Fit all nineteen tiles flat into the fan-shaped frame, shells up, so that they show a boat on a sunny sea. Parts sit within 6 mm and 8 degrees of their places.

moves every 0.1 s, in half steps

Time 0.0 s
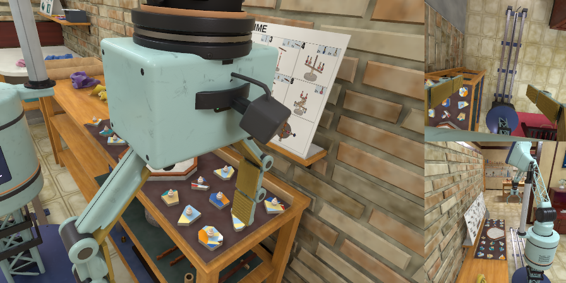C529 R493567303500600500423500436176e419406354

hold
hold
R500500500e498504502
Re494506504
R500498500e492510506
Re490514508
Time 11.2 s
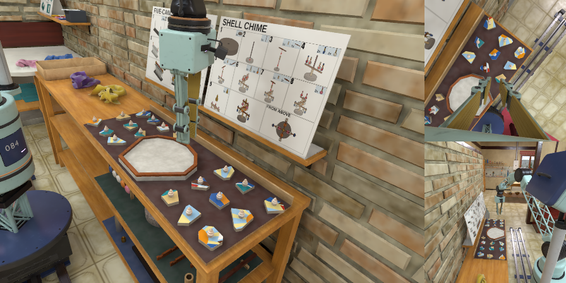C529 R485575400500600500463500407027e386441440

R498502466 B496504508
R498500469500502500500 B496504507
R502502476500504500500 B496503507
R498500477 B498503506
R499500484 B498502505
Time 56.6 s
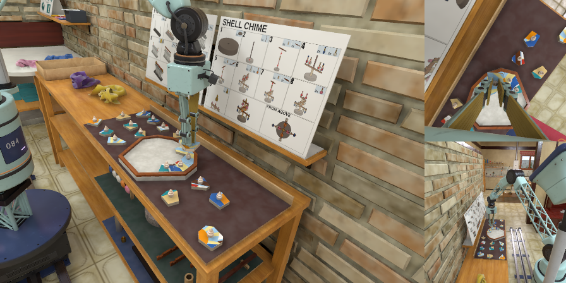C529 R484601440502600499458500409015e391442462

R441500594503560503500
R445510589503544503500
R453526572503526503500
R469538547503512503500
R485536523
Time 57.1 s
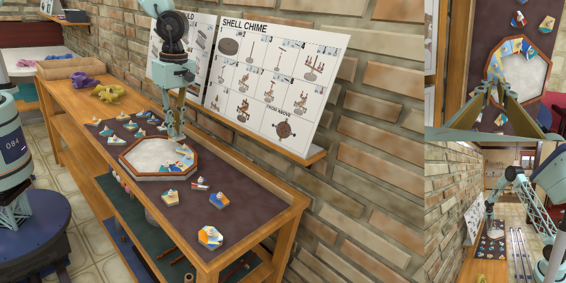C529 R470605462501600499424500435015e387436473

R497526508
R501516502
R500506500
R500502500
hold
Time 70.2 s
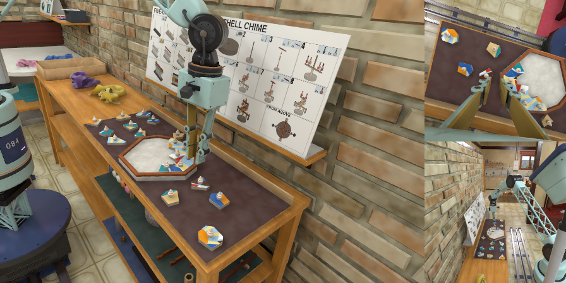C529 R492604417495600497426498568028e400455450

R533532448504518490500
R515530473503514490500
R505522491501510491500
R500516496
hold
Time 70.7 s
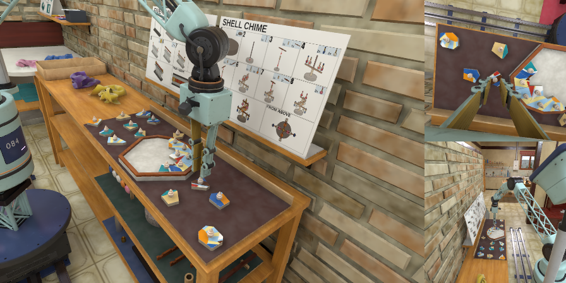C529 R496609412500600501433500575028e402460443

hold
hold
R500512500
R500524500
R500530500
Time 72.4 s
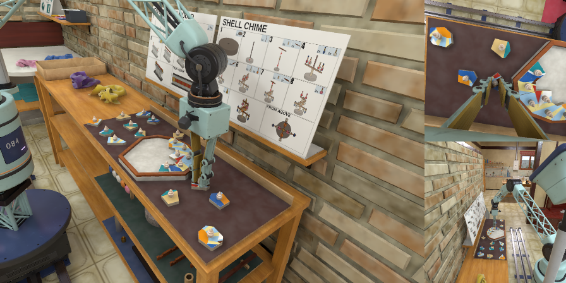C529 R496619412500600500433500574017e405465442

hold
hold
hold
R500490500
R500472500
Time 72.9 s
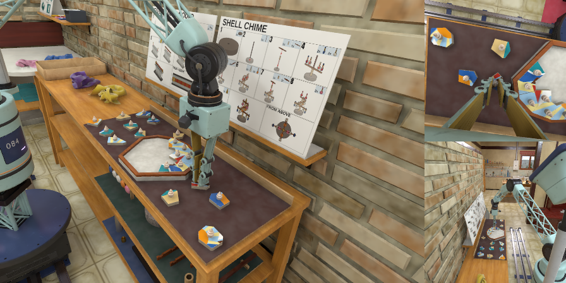C529 R496617412500600500433500574015e405464442

R498458501500498500500
R496454501500496500500
R491456506501488502500
R487460511501472502500
R484468515501452502500
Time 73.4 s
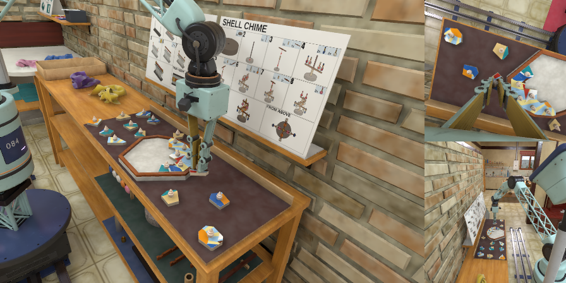C529 R493606414501600500422500562015e400457445

R479470517500434500500
R475478518501424502500
R475484518501420502500
R474492521501420502500
R474494521501420502500
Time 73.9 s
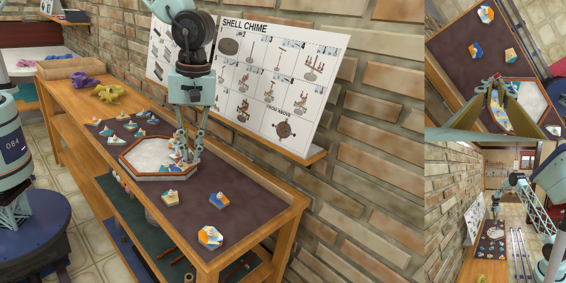C529 R486601419501600500400501493015e395450448

R474494521500418500500
R473498524501418502500
R473498524501420502500
R474498521501420502500
R472500522501418502500
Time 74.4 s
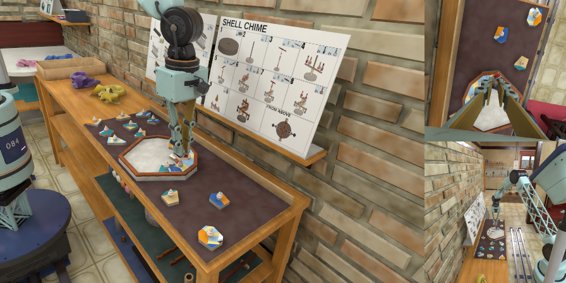C529 R479601425501600500435501424015e390444452

R472502522501418502500
R472500522500418500500
R470502523500424500500
R471506524501436502500
R471512524501452502500
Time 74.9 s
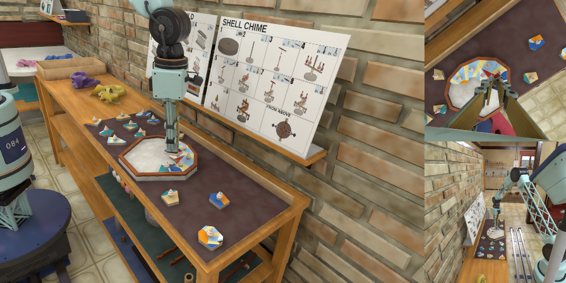C529 R471602432501600500500500400015e386439455

R472520522501472502500
R479526517501486502500
R485530512
R492528507
R497520503
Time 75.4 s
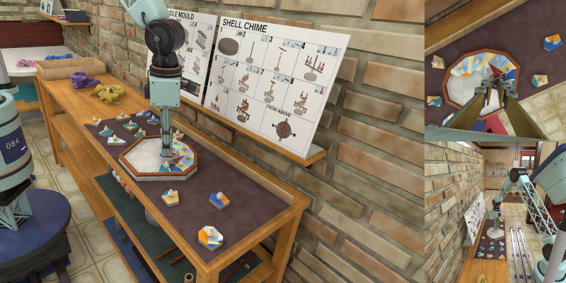C529 R467609435500600500510500400015e387440456

R498510501
hold
hold
hold
R500504500
R500508500
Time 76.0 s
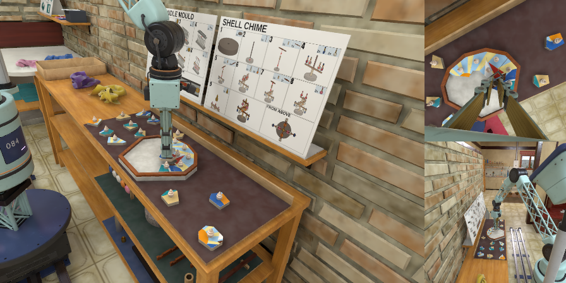C529 R467610435500600500509501400015e388441456

R500510500
R500510500499500498500
R500512500
R500510500
R502508499
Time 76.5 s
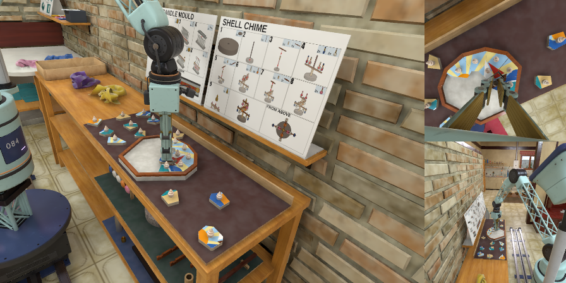C529 R467613435500600500509500400015e389442456

R504506499
R506506498
R504504499
R502502499
hold
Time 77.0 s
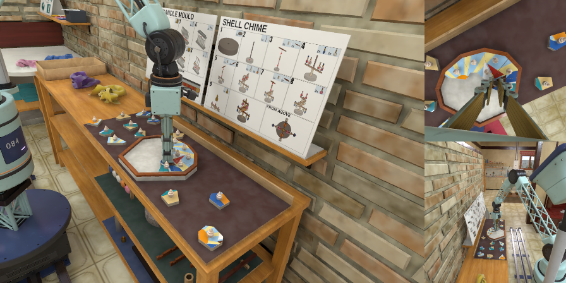C529 R468615435500600500509500400015e391443455

hold
R500500500500500500512
hold
hold
hold
R500496500
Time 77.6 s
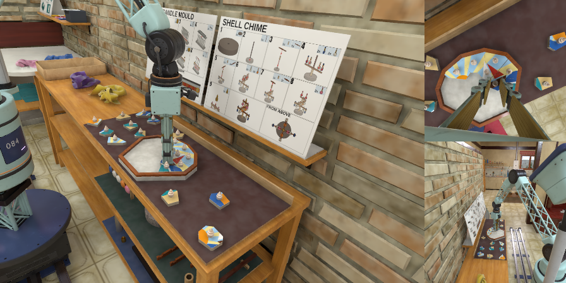C529 R468615435500600500509500400028e391443455

R500480500
R498464501
R493452509500502500500
R482452526501508502500
R465462553501518502500
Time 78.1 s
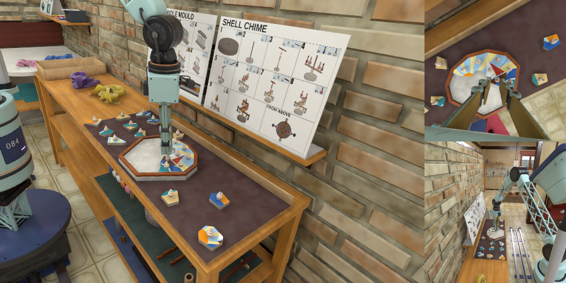C529 R466605438501600500507500400028e385437458

R450478574500530500500
R440492593500542500500
R432498600501548502500
R431500603501548504500
R431498603503550503500
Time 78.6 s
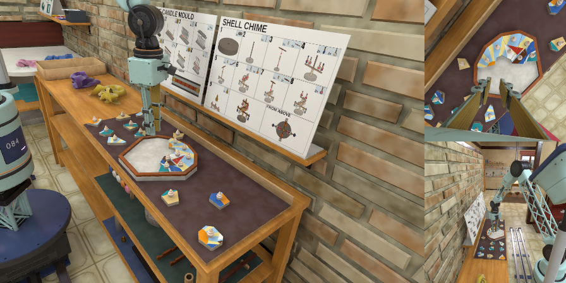C529 R451602459502600499472499404028e374426473

R431500603503550503500
R435506597503548503500
R446518582503548503500
R461526559506542504500
R478530532506530504500
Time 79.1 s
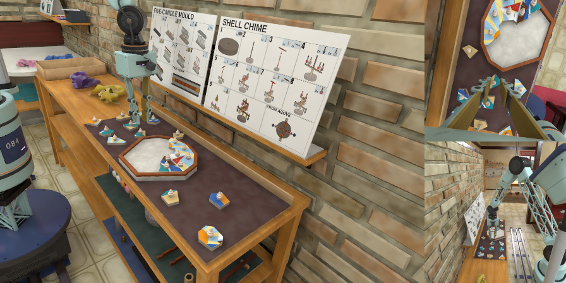C529 R434605486502600498429500429028e368422486

R490526513503520503500
R498518505
R498510501
R500504500503500501500
R502502499
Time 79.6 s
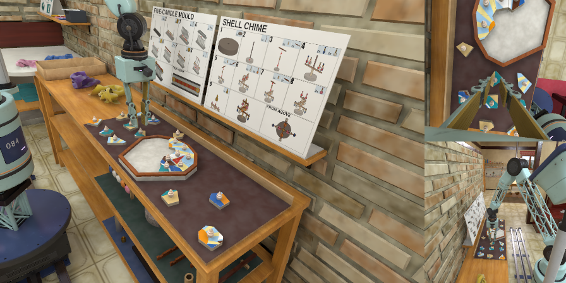C529 R432610487500600500423500436028e372424487

hold
hold
R500510500
R500522500
R500530500
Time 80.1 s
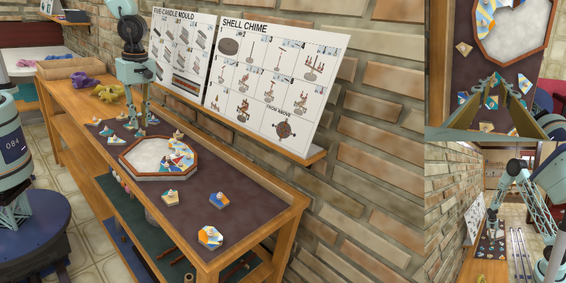C529 R432611487500600500423500436028e374425487

R500528500
R501524502
R498520501
R498514501
R500508500
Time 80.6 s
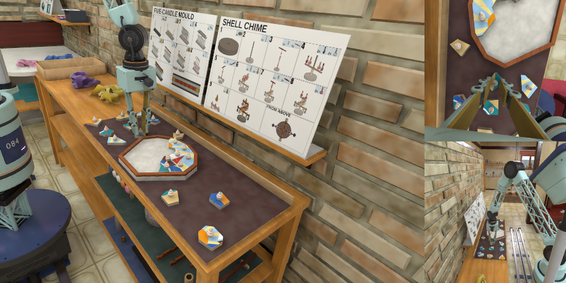C529 R432618487500600500423500436028e379429487

hold
hold
hold
R500500500500500500472
hold
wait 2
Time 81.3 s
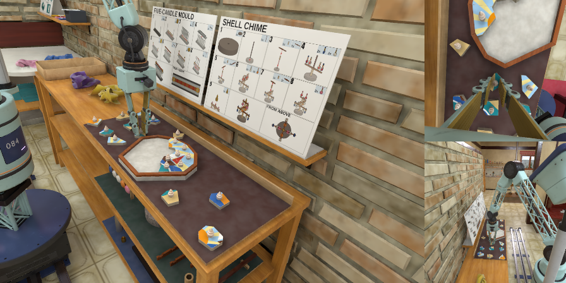C529 R432619487500600500423500436017e379429487

hold
hold
R500490500
R500472500
R501456497500498500500
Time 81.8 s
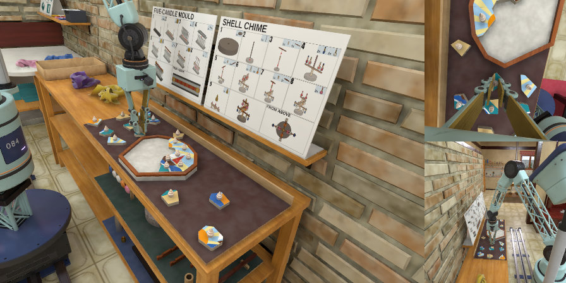C529 R432617487500600500423500436015e377427487

R503446492500496500500
R506446483501488502500
R510452472501474502500
R518466463500456500500
R518476454498440501500
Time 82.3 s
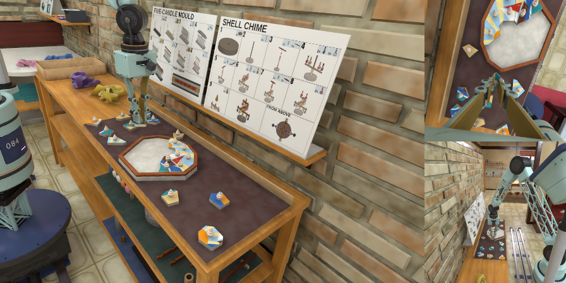C529 R434604483500600501434501425015e368421483

R520486453498432501500
R517494457498430501500
R516500459497430499500
R517500461497428499500
R515500462499428498500
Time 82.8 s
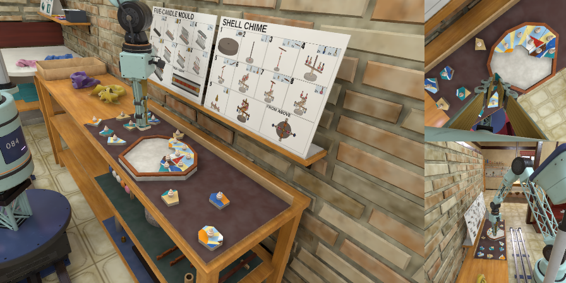C529 R439601470499600501502501400015e369422476

R515500462499430498500
R515500462499430498500
R515500462497428499500
R516500459497428499500
R517500461497428499500
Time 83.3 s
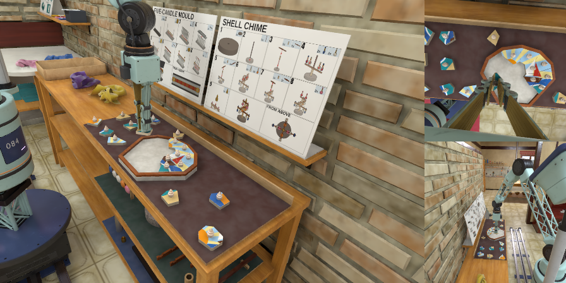C529 R444601459500600501565501424015e371424470

R515500462497428499500
R515500462499428498500
R517500461499428498500
R516500459497426499500
R516498459497426499500
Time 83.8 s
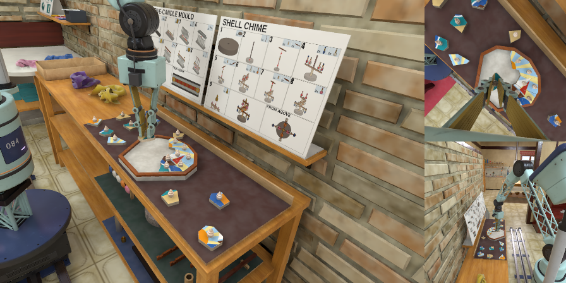C529 R448601448500600501599500485015e373427464

R516500459497426499500
R515502457500426500500
R518500454500426500500
R519500451497434499500
R521504449497446499500
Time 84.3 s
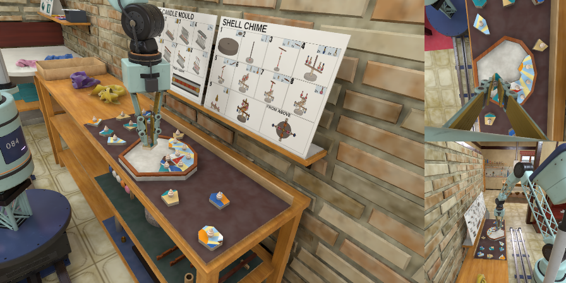C529 R453601436499600501585500552015e376430457

R519512451499460498500
R518524454499476498500
R516532464497488499500
R511534478
R504528490
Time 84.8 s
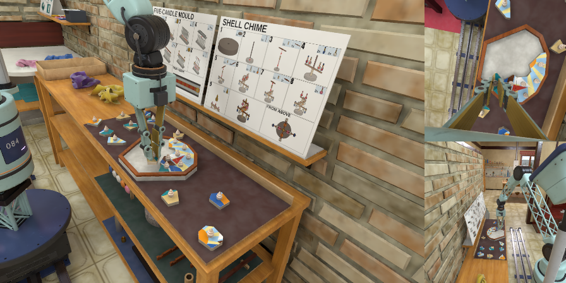C529 R457608425499600501572500569015e382437450

R501516497
R498510501
hold
hold
hold
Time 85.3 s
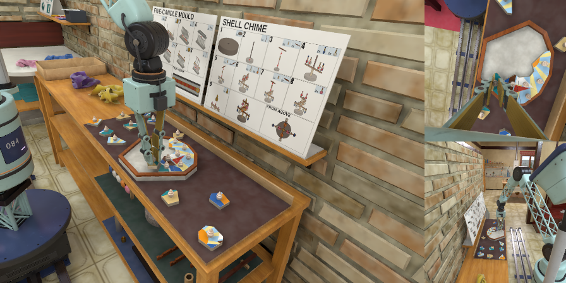C529 R457610425500600500572500569015e383438450

R500502500
R500506500
R499510498
R499510498
R500510500
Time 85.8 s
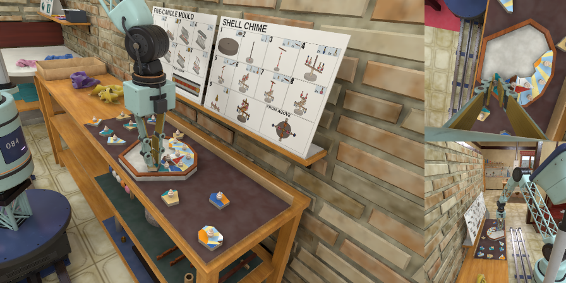C529 R457612425500600500572500569015e384439450

R501510502
R500510500
R504508499
R505506496
R505504496
